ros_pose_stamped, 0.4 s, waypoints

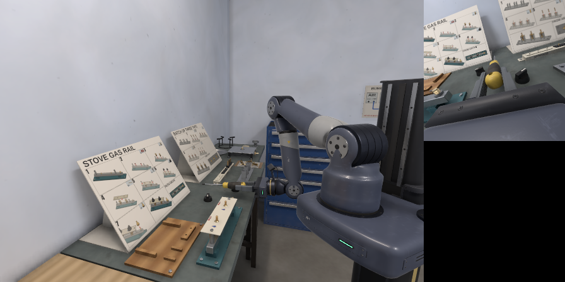R 204 -386 54, 75 -66 -7, -66 -75 0, 32. Base. Camera 631 390 438, -36 -91 -20, -93 37 -2
pose: {position: {x: 0.2038, y: -0.3864, z: 0.0544}, orientation: {x: 0.686, y: -0.257, z: 0.636, w: 0.241}}
gripper: {position: 0.0324}
base: {forward: 0.0000, left: 0.0000, turn_left: 0.000}

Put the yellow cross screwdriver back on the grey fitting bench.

pose: {position: {x: 0.2061, y: -0.3845, z: 0.0463}, orientation: {x: 0.675, y: -0.264, z: 0.642, w: 0.252}}
gripper: {position: 0.0004}
base: {forward: 0.0000, left: -0.0002, turn_left: 0.000}
